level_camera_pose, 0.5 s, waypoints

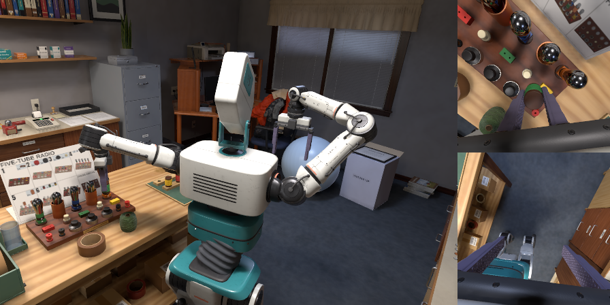R 288 478 1210, 0 100 0, 90 0 -43, 128. L -567 742 1320, 0 100 0, -20 0 98, 36. Base. Camera 884, 2 37 93, 100 -5 0
R572620553500600500590500457128 L358685580500600500480500598036 B500500500

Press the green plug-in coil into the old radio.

L340691560500600500480500598027
